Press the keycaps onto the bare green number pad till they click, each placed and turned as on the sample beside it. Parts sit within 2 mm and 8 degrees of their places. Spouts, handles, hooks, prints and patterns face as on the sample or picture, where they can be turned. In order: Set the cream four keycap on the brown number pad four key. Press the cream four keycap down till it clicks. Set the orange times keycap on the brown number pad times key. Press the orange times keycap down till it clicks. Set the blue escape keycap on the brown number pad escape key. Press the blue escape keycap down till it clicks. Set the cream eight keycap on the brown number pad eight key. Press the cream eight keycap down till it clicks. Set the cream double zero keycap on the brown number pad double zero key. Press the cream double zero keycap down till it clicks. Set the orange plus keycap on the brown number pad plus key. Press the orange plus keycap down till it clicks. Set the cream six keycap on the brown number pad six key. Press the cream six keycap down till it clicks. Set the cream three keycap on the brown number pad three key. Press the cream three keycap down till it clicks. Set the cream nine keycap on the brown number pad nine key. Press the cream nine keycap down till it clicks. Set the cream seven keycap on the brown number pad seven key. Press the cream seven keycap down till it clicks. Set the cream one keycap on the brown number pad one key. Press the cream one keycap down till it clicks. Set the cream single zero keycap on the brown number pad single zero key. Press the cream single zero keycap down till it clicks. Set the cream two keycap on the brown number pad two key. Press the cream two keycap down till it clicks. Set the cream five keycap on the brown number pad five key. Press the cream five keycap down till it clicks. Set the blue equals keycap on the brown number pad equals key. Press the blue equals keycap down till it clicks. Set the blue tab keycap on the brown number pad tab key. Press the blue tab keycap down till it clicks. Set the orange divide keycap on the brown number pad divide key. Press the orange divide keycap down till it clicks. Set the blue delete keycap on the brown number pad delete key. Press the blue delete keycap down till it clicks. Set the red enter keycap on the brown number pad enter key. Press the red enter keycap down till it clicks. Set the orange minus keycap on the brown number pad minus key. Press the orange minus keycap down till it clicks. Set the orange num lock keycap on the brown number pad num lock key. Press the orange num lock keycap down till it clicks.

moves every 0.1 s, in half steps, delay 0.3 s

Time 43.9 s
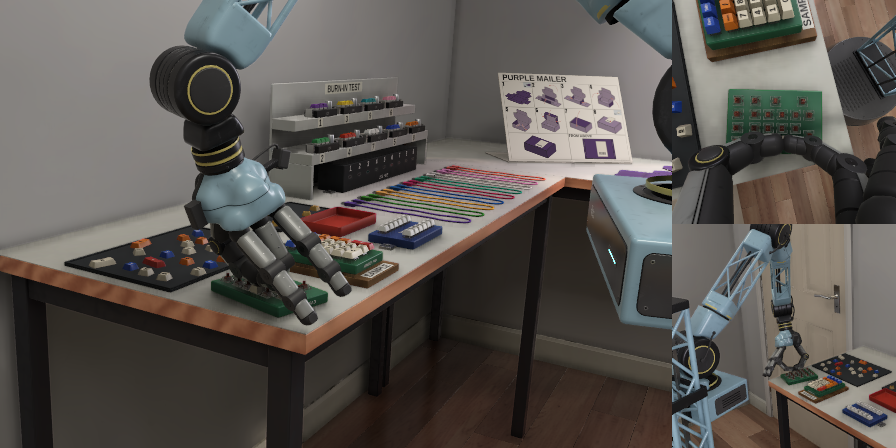C514 R475577482526593527571500430000t500488657i530619661m500507660r470619662e523423493

Ri500492505r500492505
Ri500492505r500492505
Ri500493504r500492505
R500508500t500503500m500493498r500494503
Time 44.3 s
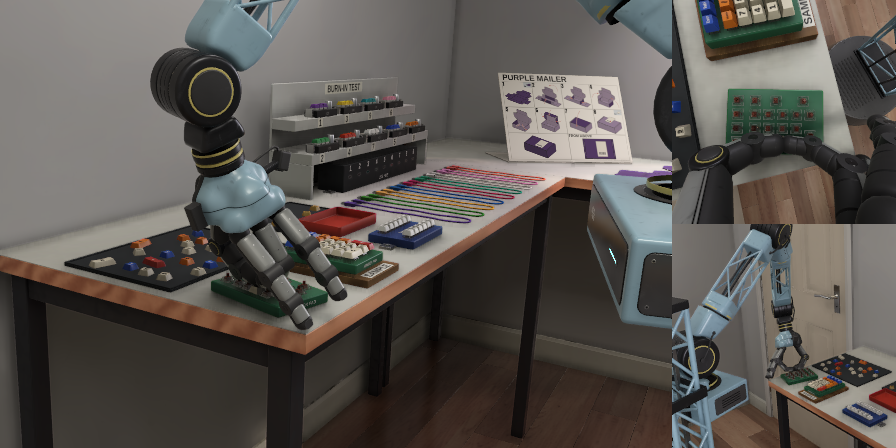C514 R475578482526593527571500430000t500489655i530610668m500507658r470608669e523423493

R500490502500502500500t500499501i500505497m500499500r500505497
R495472508500508500500t500493502i500513492m500508501r500516490
R486466521502522500500t500490502i500520487m500512501r500516490
R474474532502532498500t500492501i500515489r500515489
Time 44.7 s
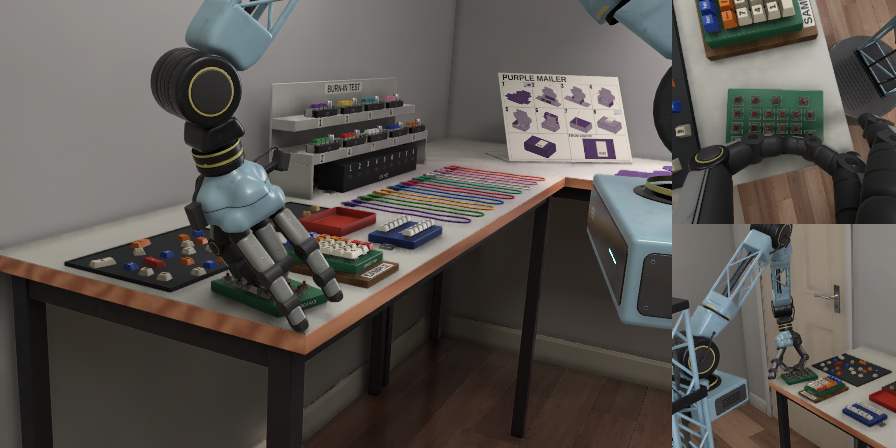C514 R475577482526593526571500430000t500488656i530604671m500507659r470601674e524423493

R469490538500538498500i500509493r500511491
R469500538500538500500
R471504538500538502500i500504496m500501500
R469504536502536500500i500502498
